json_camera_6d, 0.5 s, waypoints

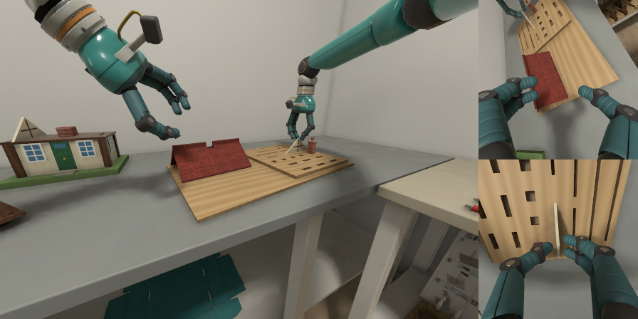R 234 -93 628, -2 94 34, -53 -30 79, 15, tips 0 -17 145, 12 16 147, -12 16 147. L -114 -75 303, 49 52 70, 8 77 -63, 59, tips 0 39 137, 12 -38 138, -12 -38 138. Base. Head -46 18. Camera 188, 0 -95 -31
{"right": {"position": [0.234, -0.093, 0.628], "rotation": [-0.849, 0.163, -0.503, -0.528, -0.305, 0.793], "gripper": 0.015, "thumb": [0.000, -0.017, 0.145], "index": [0.012, 0.016, 0.147], "middle": [-0.012, 0.016, 0.147]}, "left": {"position": [-0.114, -0.075, 0.303], "rotation": [0.871, -0.359, -0.335, 0.076, 0.773, -0.630], "gripper": 0.059, "thumb": [0.000, 0.039, 0.137], "index": [0.012, -0.038, 0.138], "middle": [-0.012, -0.038, 0.138]}, "base": [0.000, 0.000, 0.000], "head": [-0.799, 0.314]}

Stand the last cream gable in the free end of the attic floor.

{"right": {"position": [0.234, -0.073, 0.634], "rotation": [-0.849, 0.166, -0.502, -0.529, -0.298, 0.795], "gripper": 0.016, "thumb": [0.000, -0.018, 0.146], "index": [0.012, 0.016, 0.147], "middle": [-0.012, 0.016, 0.146]}, "left": {"position": [-0.115, -0.075, 0.303], "rotation": [0.871, -0.360, -0.335, 0.076, 0.772, -0.631], "gripper": 0.059, "thumb": [0.000, 0.038, 0.137], "index": [0.012, -0.038, 0.139], "middle": [-0.012, -0.037, 0.138]}, "base": [0.000, 0.000, 0.000], "head": [-0.799, 0.314]}
